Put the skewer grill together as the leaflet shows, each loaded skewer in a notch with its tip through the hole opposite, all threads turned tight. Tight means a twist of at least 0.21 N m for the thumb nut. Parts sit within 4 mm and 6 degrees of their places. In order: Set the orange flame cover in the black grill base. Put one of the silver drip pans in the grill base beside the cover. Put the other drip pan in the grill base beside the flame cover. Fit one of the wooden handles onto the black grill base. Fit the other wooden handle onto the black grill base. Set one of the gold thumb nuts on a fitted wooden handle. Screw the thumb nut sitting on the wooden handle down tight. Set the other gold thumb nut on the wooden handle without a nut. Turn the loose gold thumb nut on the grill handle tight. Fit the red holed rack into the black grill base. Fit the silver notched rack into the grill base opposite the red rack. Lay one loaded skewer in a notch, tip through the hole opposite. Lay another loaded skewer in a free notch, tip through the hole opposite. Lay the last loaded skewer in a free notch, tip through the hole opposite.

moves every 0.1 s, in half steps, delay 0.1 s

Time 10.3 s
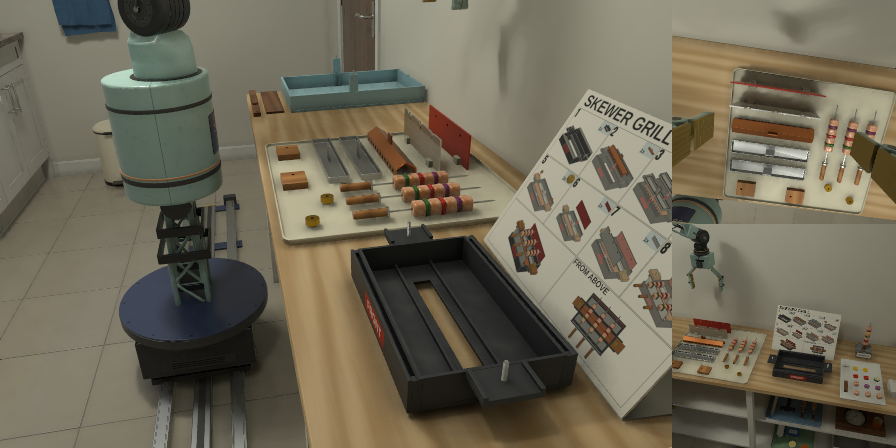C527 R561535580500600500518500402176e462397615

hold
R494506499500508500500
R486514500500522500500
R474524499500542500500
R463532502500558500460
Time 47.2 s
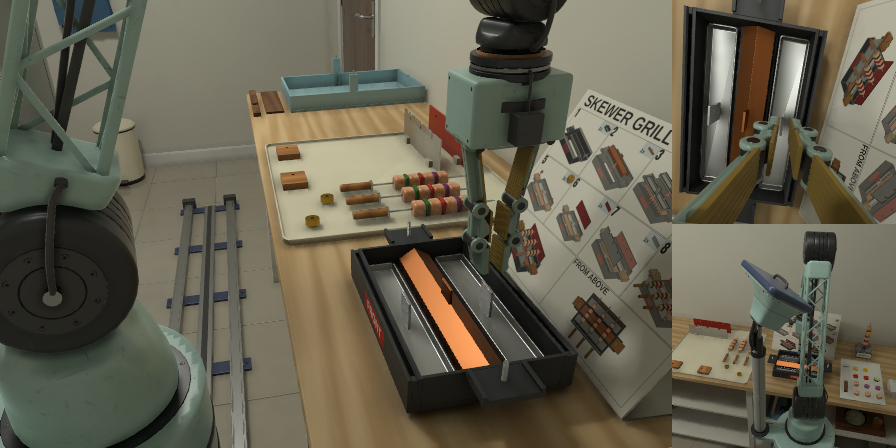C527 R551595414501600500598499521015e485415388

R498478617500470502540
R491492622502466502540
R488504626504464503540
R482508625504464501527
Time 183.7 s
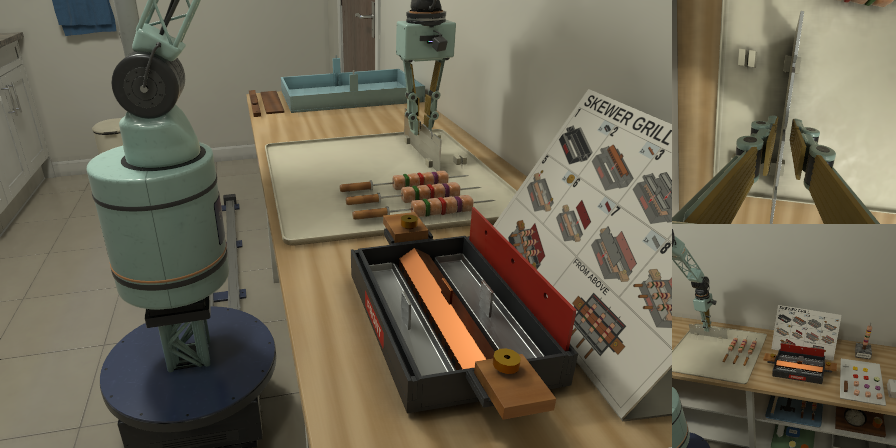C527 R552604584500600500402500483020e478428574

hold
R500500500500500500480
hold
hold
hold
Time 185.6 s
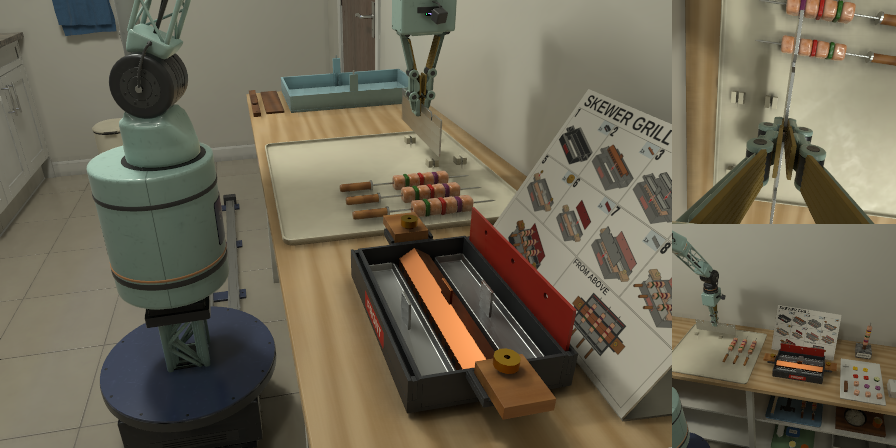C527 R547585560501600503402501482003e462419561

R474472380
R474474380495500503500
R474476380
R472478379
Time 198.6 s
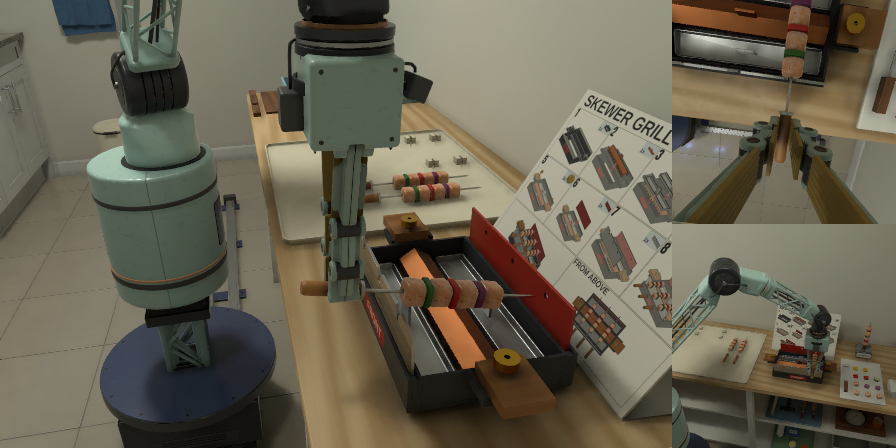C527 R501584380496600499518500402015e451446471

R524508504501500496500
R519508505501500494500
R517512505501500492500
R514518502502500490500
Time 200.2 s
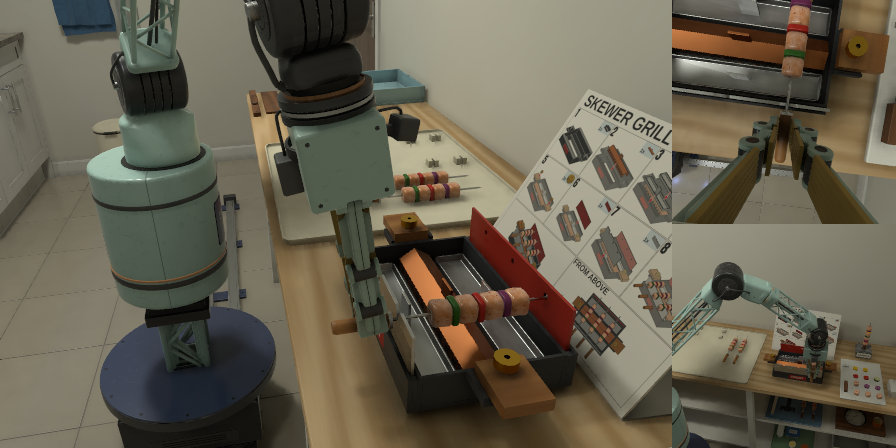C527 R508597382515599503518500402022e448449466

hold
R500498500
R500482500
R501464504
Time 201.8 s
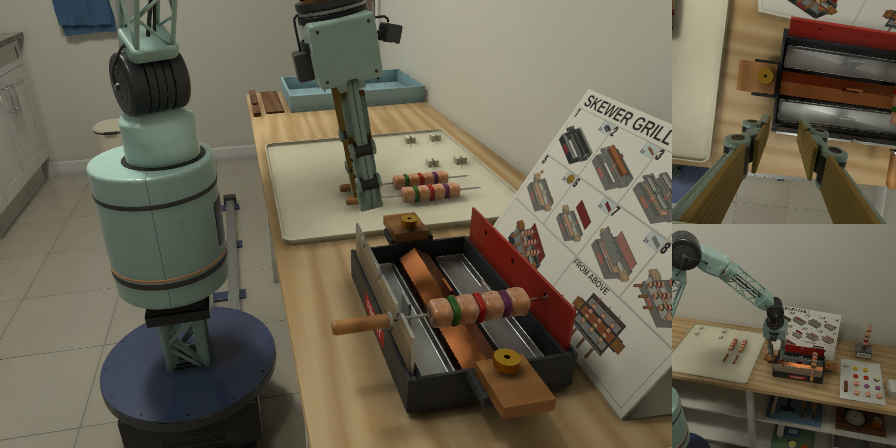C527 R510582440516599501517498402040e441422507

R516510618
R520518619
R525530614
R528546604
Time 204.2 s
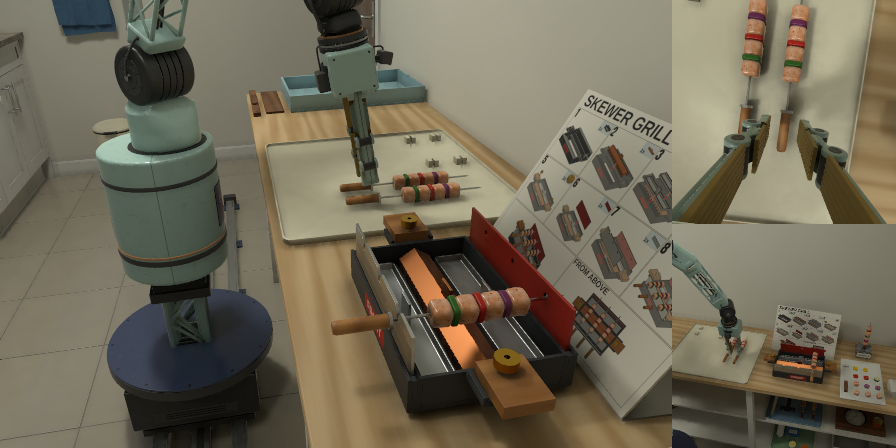C527 R514603508516599502517500402040e448422547

hold
hold
R498518500500500500490
R498536498
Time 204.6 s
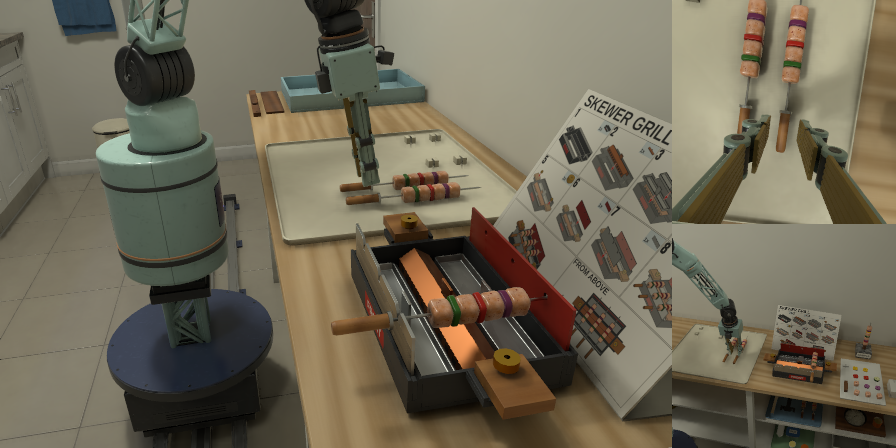C527 R514603508516599503517500402040e448422546

R500544498
R500538498
R498534500
R500530500
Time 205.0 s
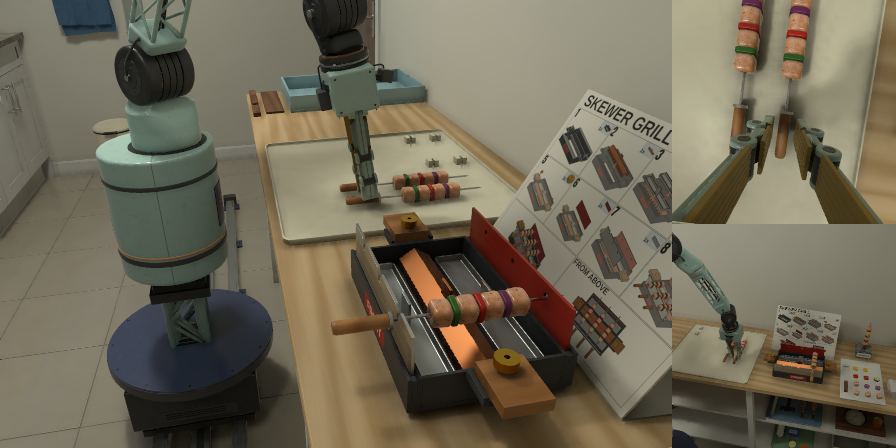C527 R514612507515599503517500402030e453426542

R500516502
R500506500
hold
R500500500500500500480
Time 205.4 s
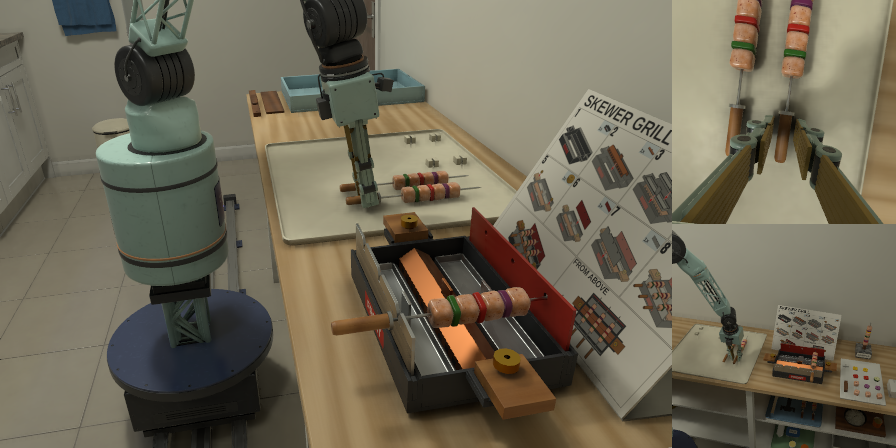C527 R514615507516599503517500402030e456428540

hold
hold
hold
hold
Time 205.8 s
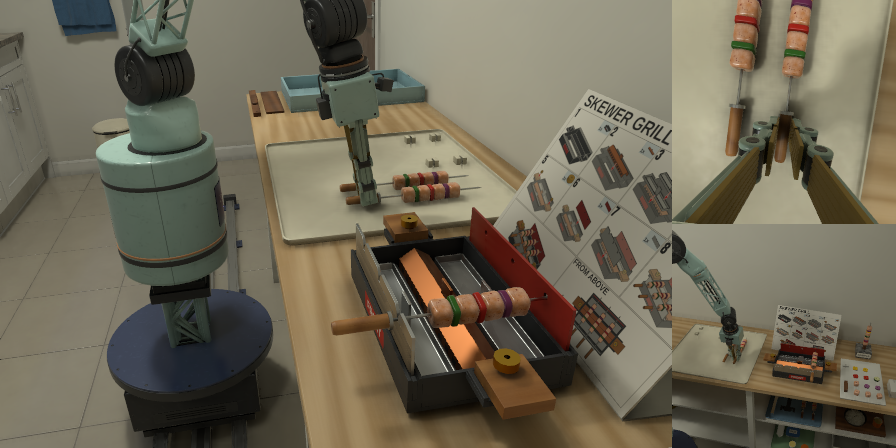C527 R514615507516599503517500402016e456428540

hold
R500486500500500500494
R500472500
R500458500
R500456500
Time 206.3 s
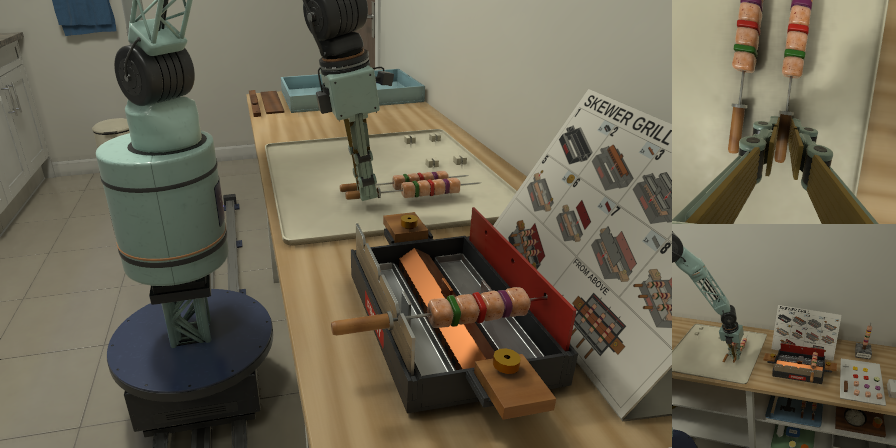C527 R514611507515599503517500402015e454426541

R500460500
R500472500
R500484500
hold
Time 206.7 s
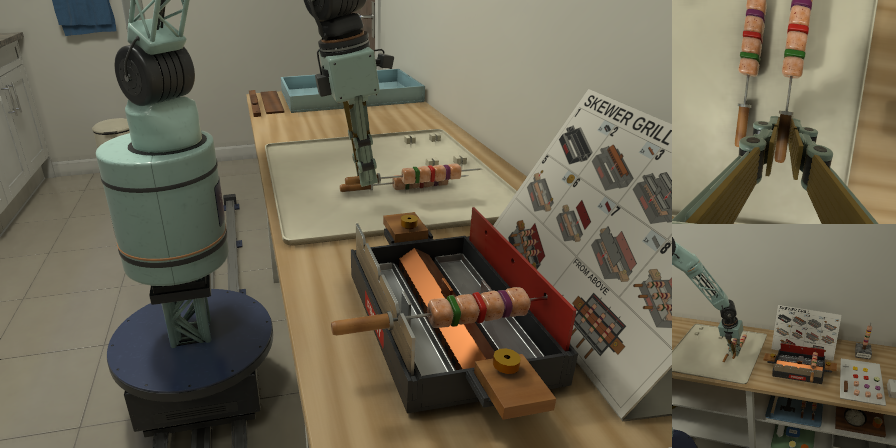C527 R514603507515599503517500402015e449423546

hold
hold
R500484490
R498468477
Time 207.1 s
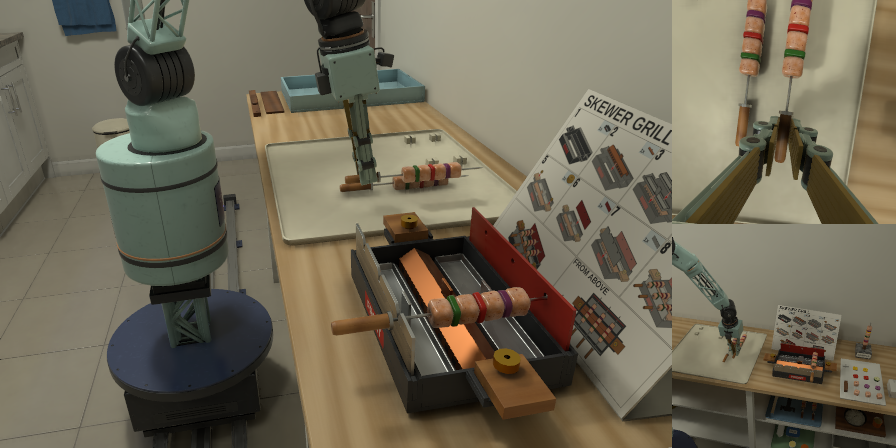C527 R514603507515599503517500402015e448422546

R492456454500500502500
R490452431
R485446412499500504500
R483442400497500506500
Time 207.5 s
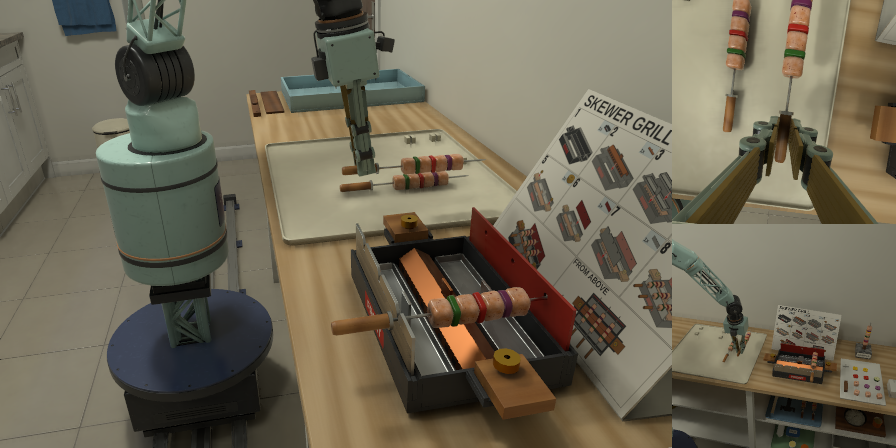C527 R512593496514599503518501402015e443421545

R484446394497500506500
R482452391497500506500
R483458389495502505500
R483460387495502505500
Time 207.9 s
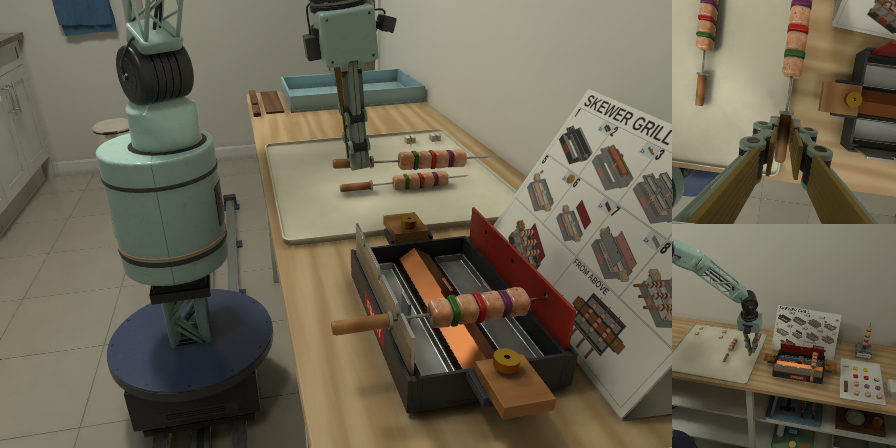C527 R508582473510599504518502402015e440422538

R483466385495500505500
R482472383495500505500
R482480381495500507500
R482486381493500507500
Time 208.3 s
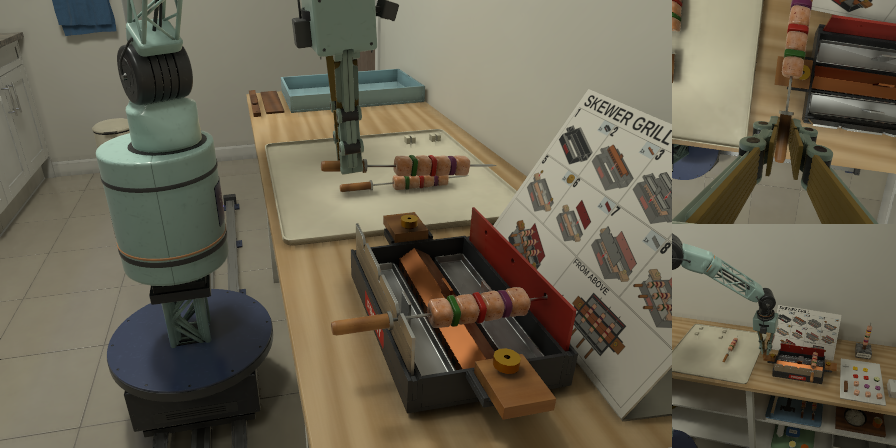C527 R504575449505600503518502402015e440426527

R482494381493500505500
R481498379493500505500
R483508379495500505500
R484516383495500505500
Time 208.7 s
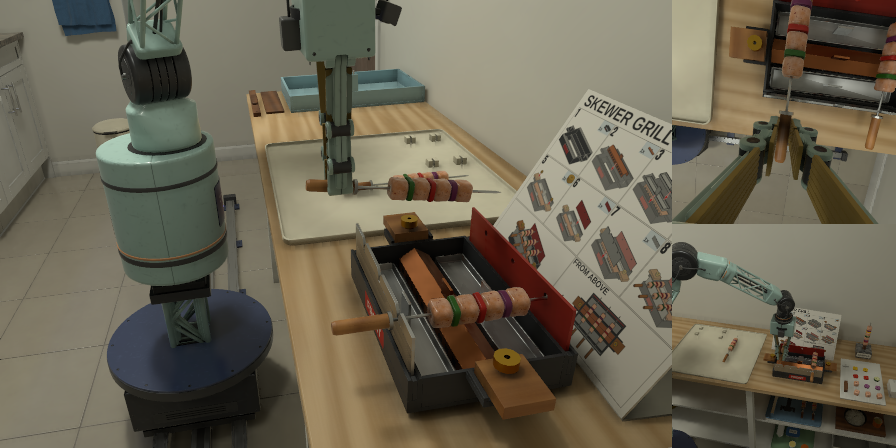C527 R500573423500600502518502402015e442434512

R486532396495500505500
R489544415493500503500
R493548446
R496538477
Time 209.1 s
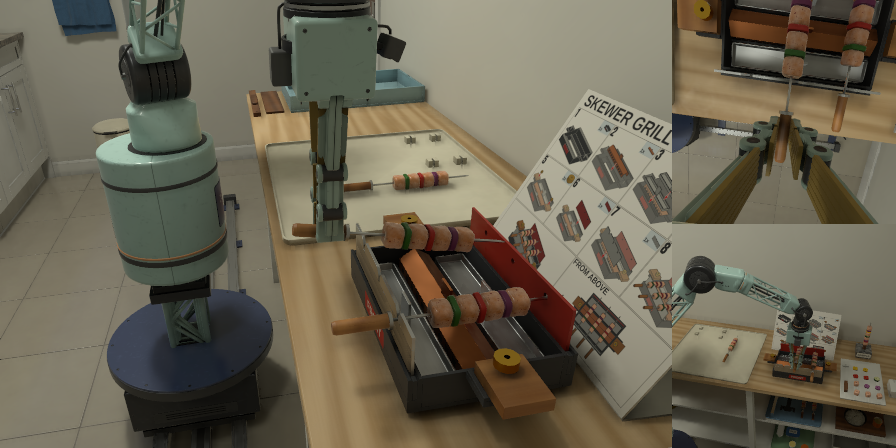C527 R497580403496600502518502402015e445447496

R501522494
R504508501498498500500
hold
R502500500
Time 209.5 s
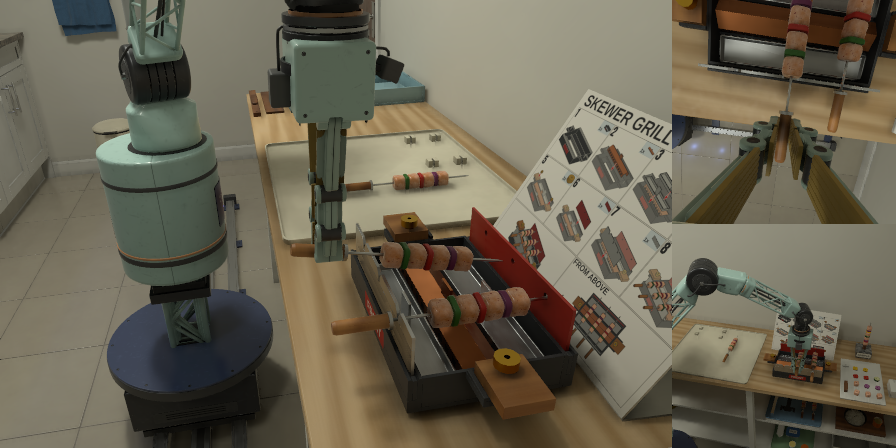C527 R497584401496600500519500402015e446449494

hold
hold
R510504502
R518510501499500496500
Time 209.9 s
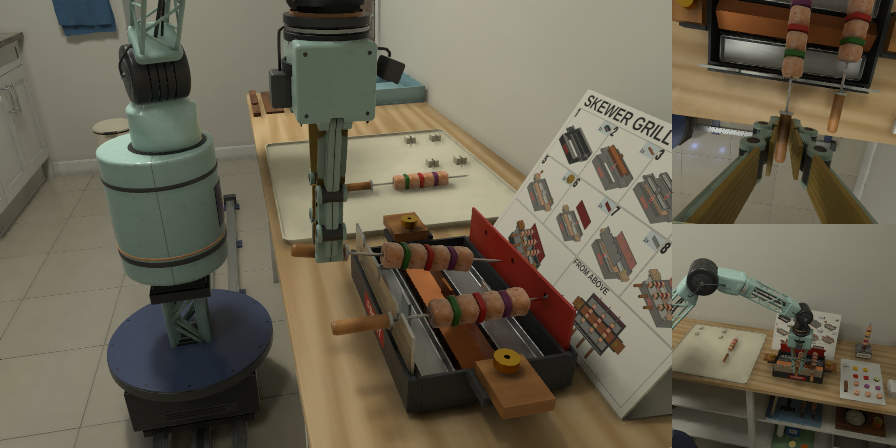C527 R497584401496600500519500402015e447449494

R522512502
R520508503501500496500
R517510505501500494500
R514516502502500490500
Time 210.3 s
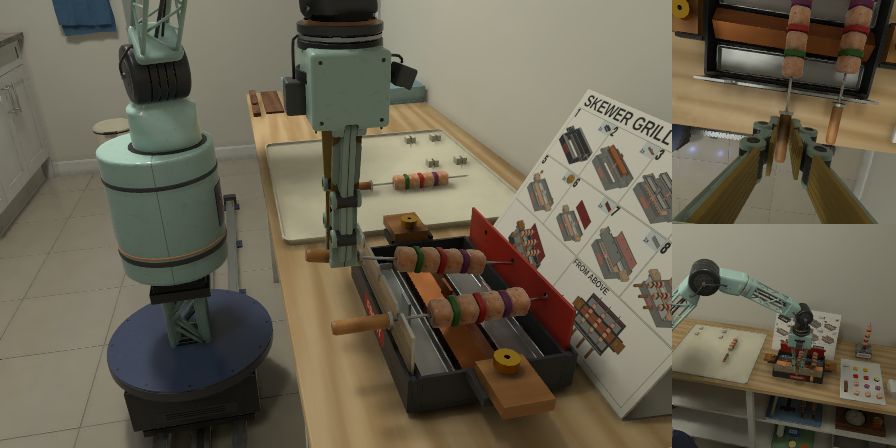C527 R502586402498600499519500402015e448450493

R512526502502500486500
R512534502503500482500
R506534501503500482500
R502530500503500484500
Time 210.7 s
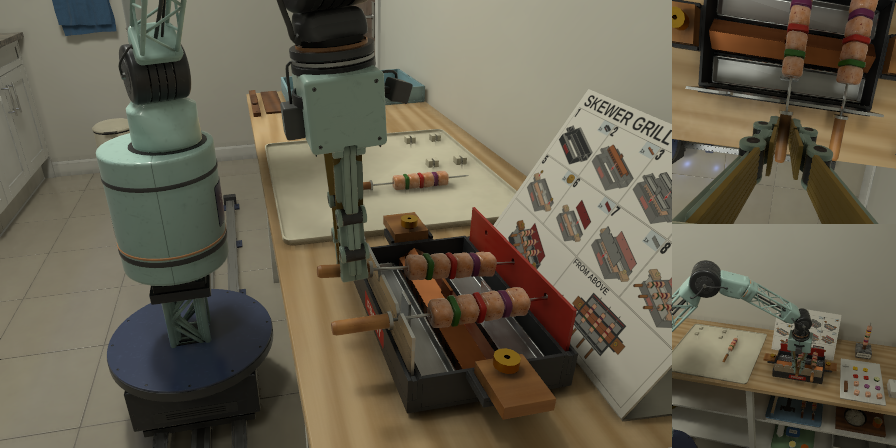C527 R504593402508600501519500402015e447451492

R500522500502500486500
R498518500
R498508500501502496500
hold
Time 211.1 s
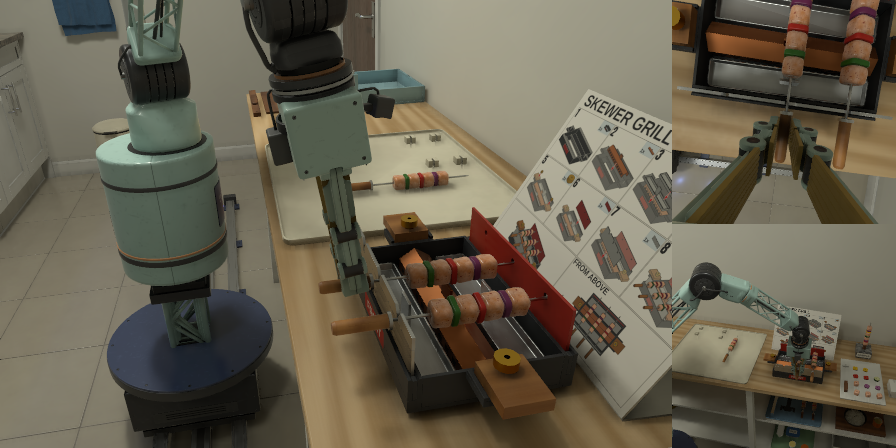C527 R504597402515599502519499402015e444452489

hold
hold
hold
R500500500500500500515
hold
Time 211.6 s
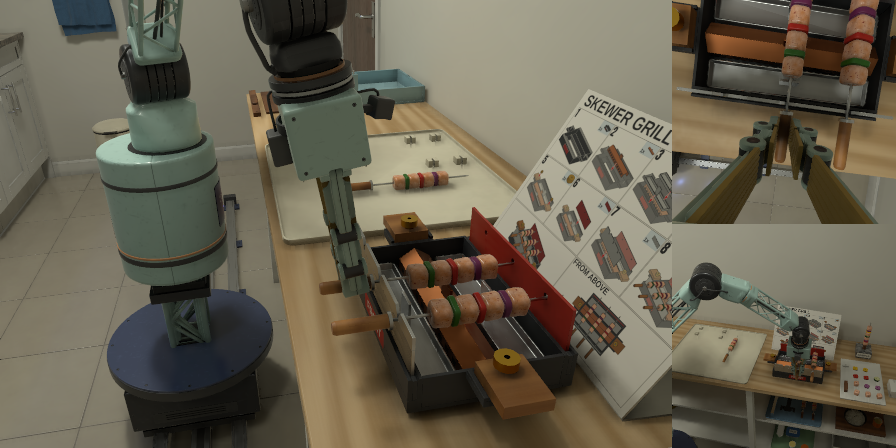C527 R504597402515599503518500402015e444452489

hold
hold
hold
hold
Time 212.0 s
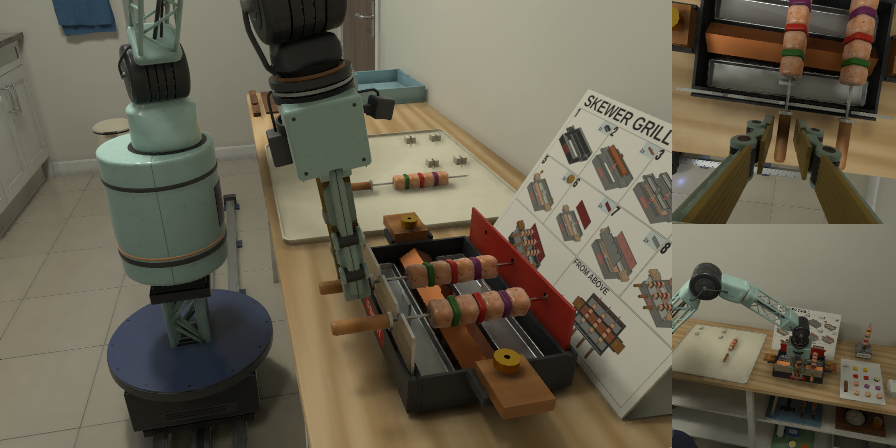C527 R504597402515599503518500402030e444452489

R500490500
R502474502
R501454516
R503442539
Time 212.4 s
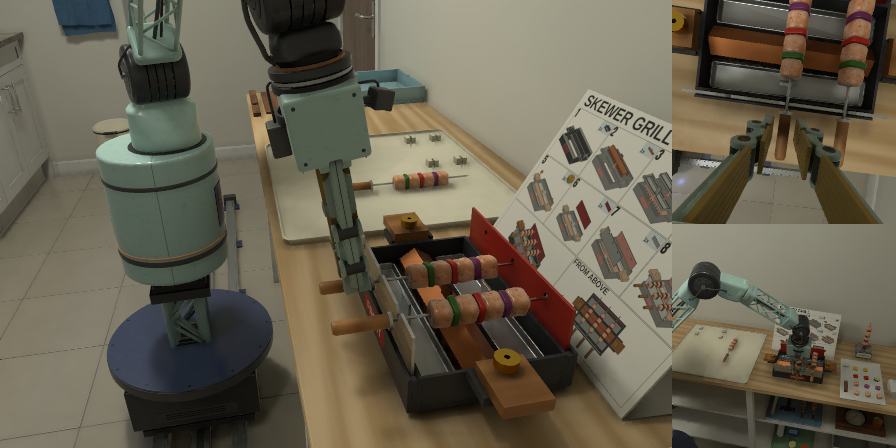C527 R504594403515599502518500402030e444451490

R504444572500500500510
R507462601
R506478617
R507486623
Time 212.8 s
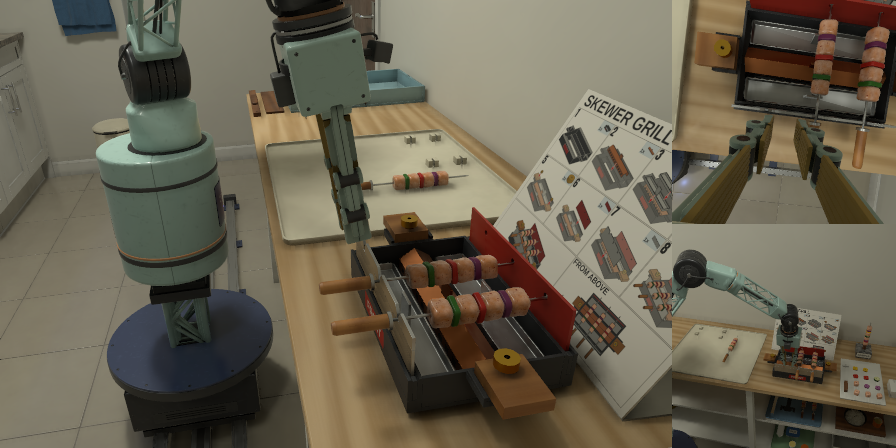C527 R505584420516599501518498402037e441440503

R507492623
R509496623
R509500623
R507504625
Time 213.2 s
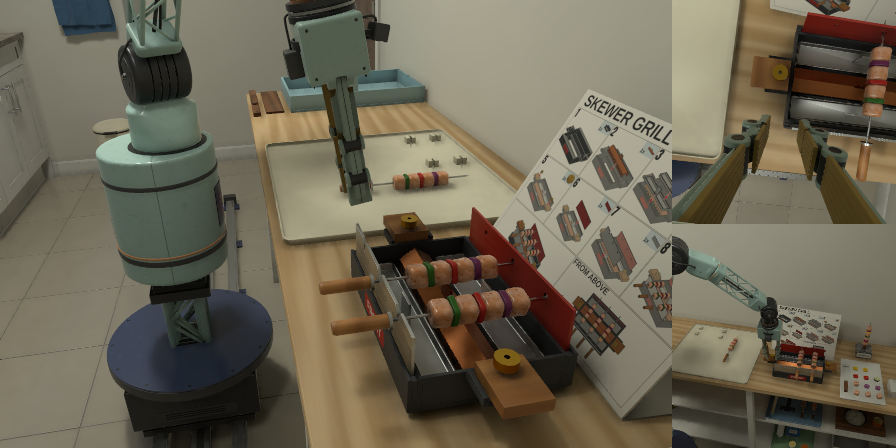C527 R507582446516599500518498402040e439429521

R507508625
R509510623
R509512623
R507516623
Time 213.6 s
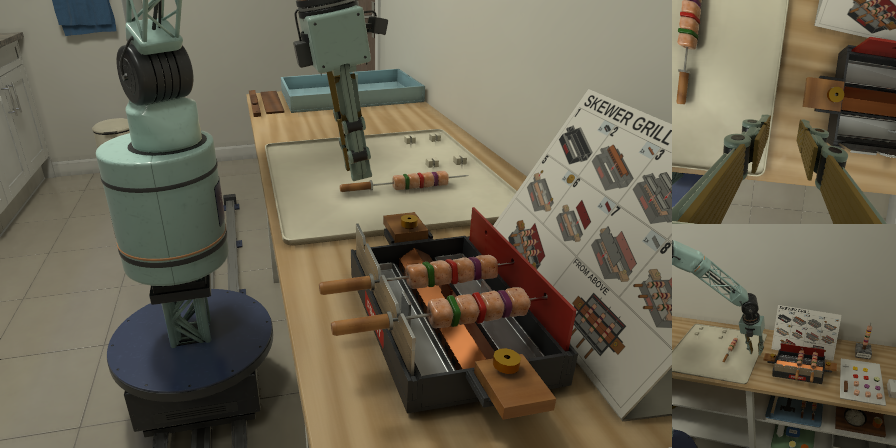C527 R508584473516599500518497402040e437422536

R507520621
R507524621
R509526621
R509530621506500499500
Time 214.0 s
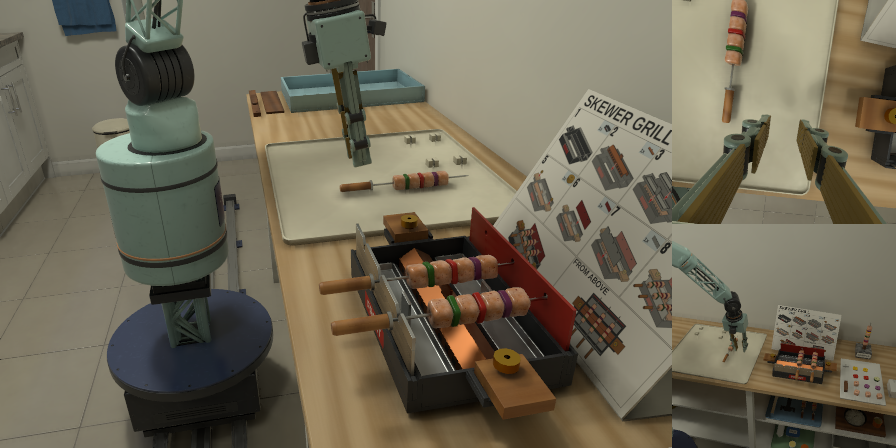C527 R510588499515599500518498402040e437417549

R507538611
R505548596
R506552570
R504548537
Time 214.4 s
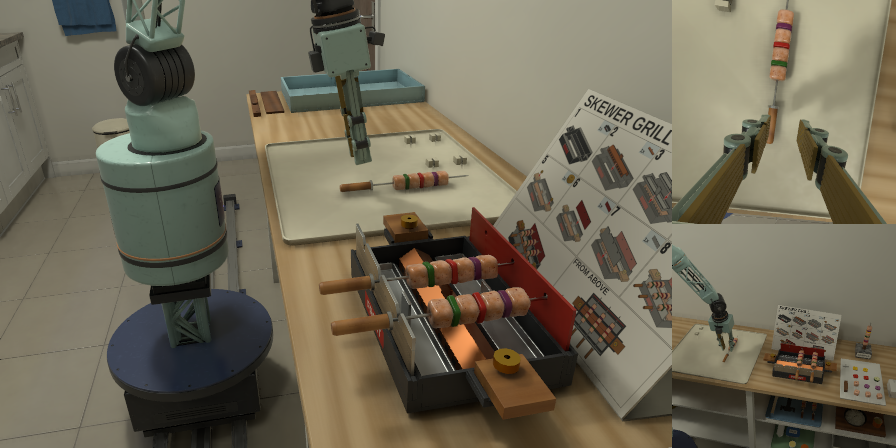C527 R511597521516599501517498401040e440417557

R502532513
R500514502
R500502500502500500500
hold
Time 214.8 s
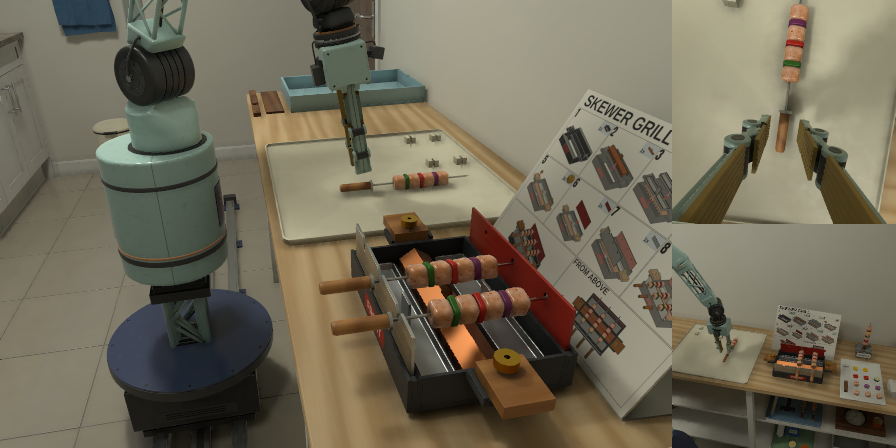C527 R511603524516599502517500402040e446419555

hold
hold
R500518500500500500490
R500536500
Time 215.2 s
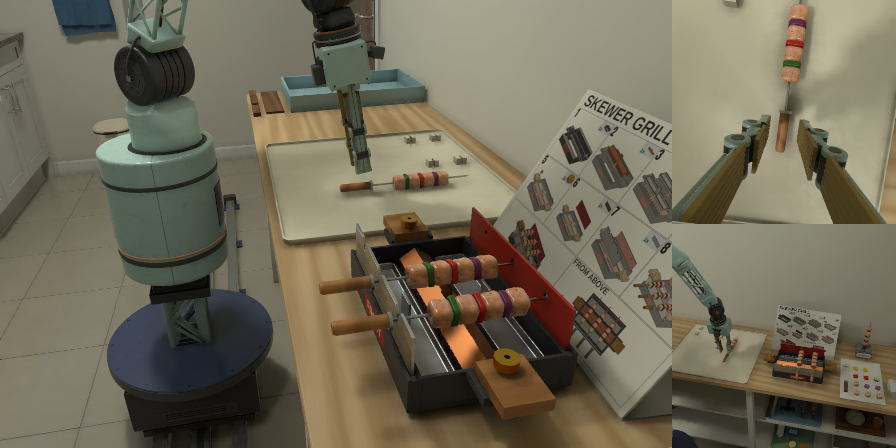C527 R511603524515599503517500402040e446419555

R500544498
R498538500
R500534500
R500530500
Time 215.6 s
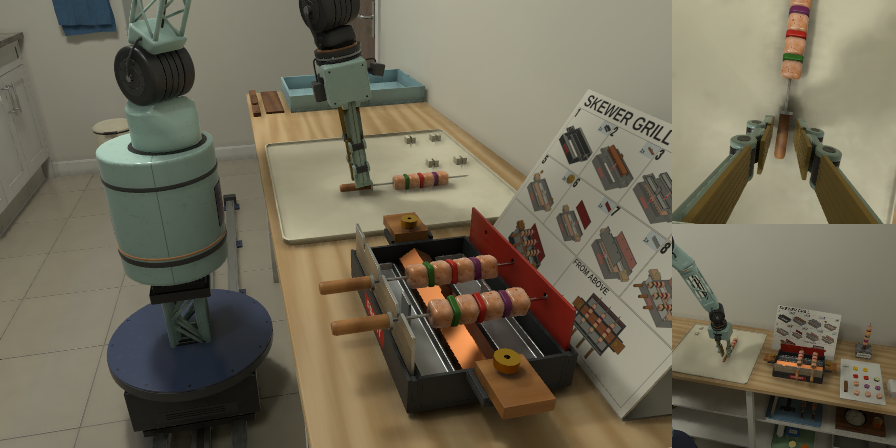C527 R511612524515599503517500402030e452422551

R500518500
hold
hold
R500500500500500500480
hold
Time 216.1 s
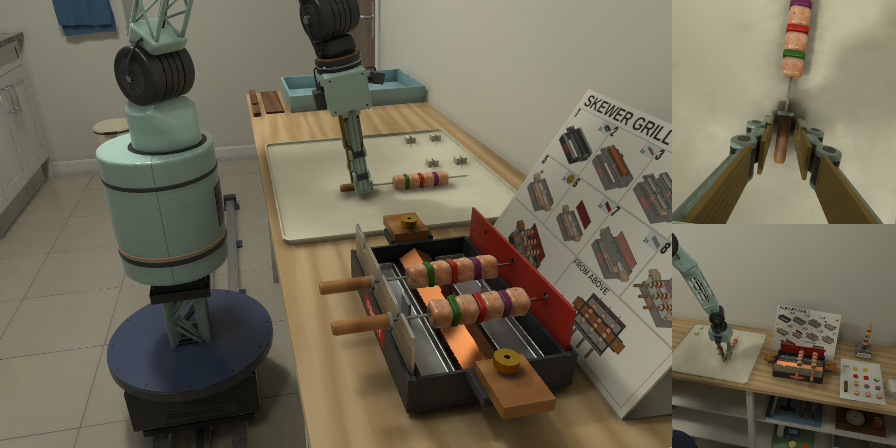C527 R511615524515599503517500402030e456425549

hold
hold
hold
hold
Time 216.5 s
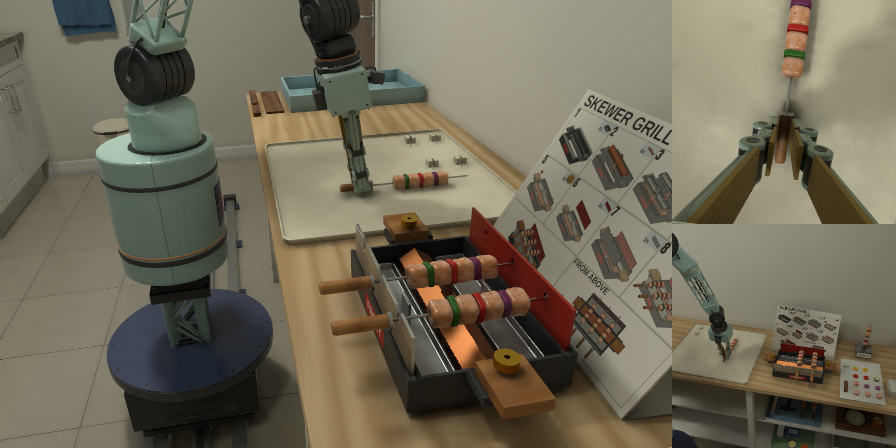C527 R511615524515599503517500402015e456425549

R500500500500500500494
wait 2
R500486500
R500472500
R500458500
R500456500
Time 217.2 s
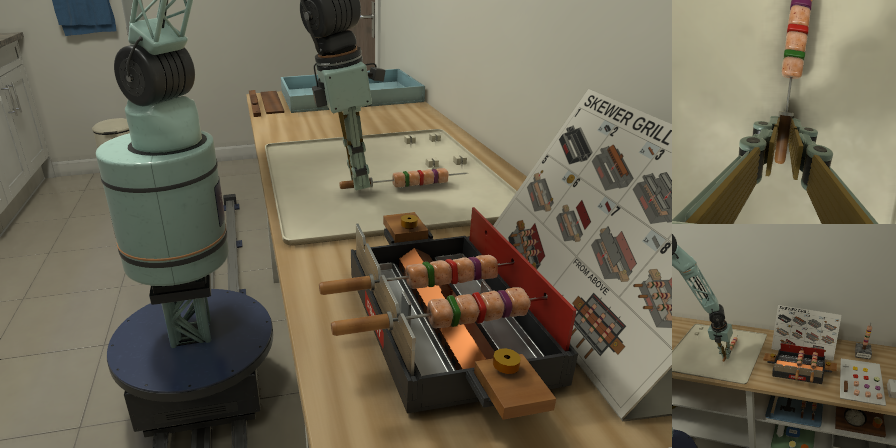C527 R511612524515599502517500402015e454423550

R498460502
R500470500
R502484500
hold
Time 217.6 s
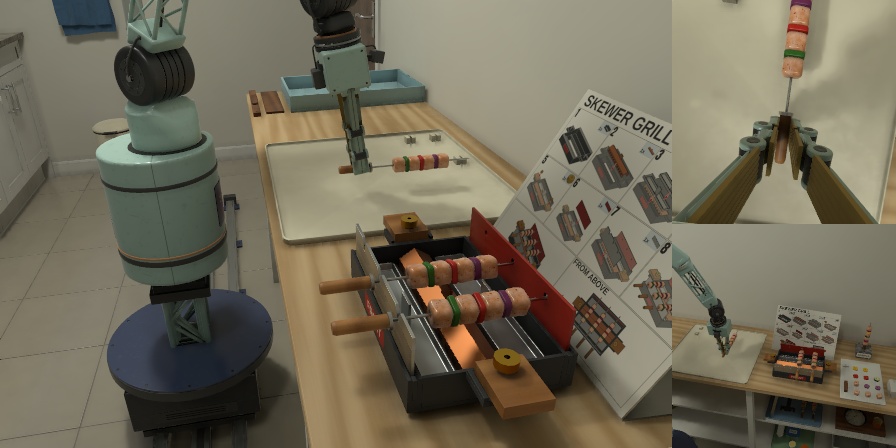C527 R511604524515599502517500402015e447419555

hold
R500500500500500498500
hold
hold
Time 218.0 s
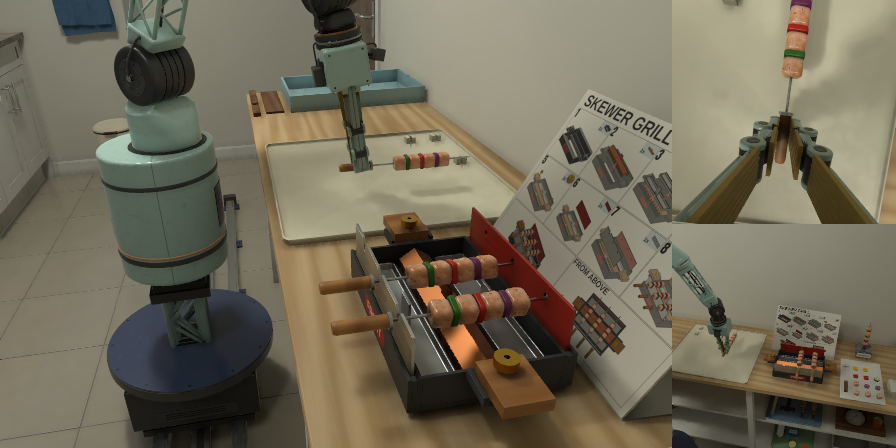C527 R511604524515599503517500402015e447419555

R496482489
R490468476
R476462449500500500500
R469468421499500504500
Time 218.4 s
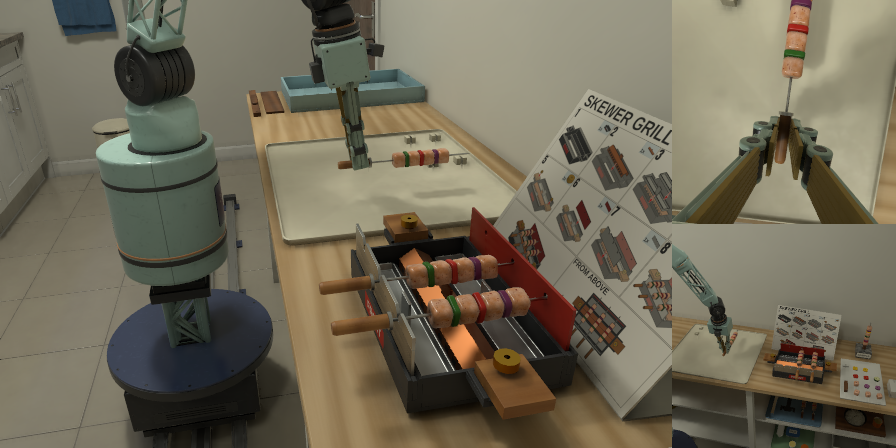C527 R510600522515599503518500402015e443418555

R463468398499500506500
R465468386497500508500
R468468379495502507500
R475468378494502509500
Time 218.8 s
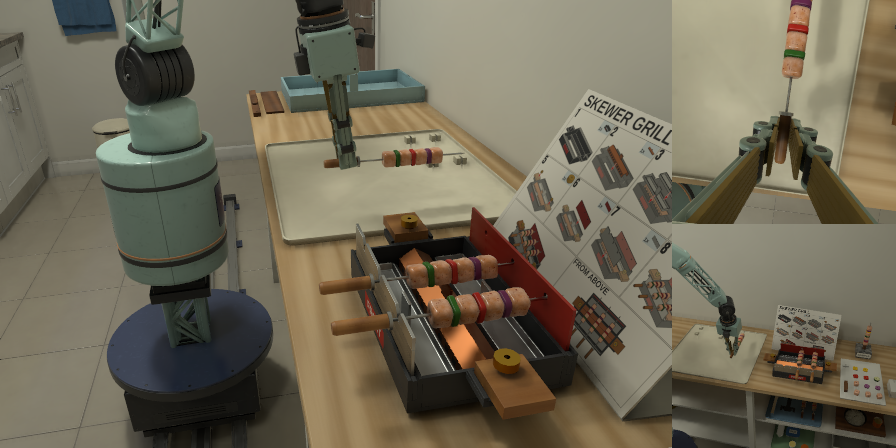C527 R503593502513599504518502402015e437418548

R479470377494500509500
R485470376494500509500
R485468376495500507500
R489468376493500507500
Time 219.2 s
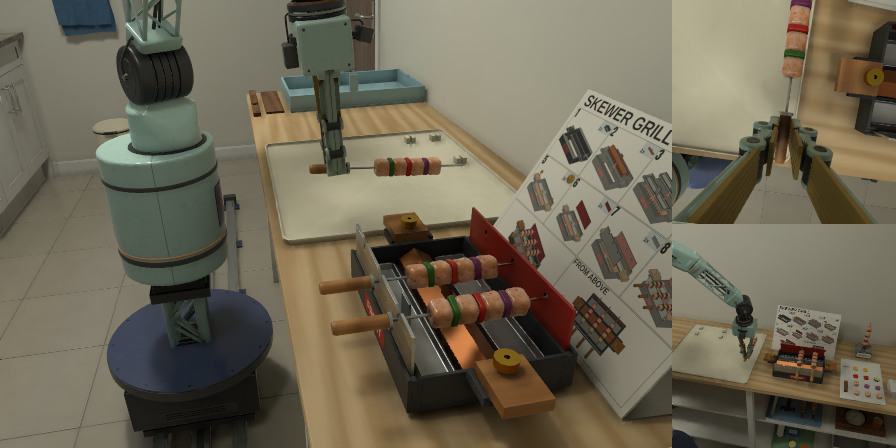C527 R498586476507600504518502402015e436421538

R489468374493500507500
R491470375493500507500
R489474374495500507500
R489482376495500505500
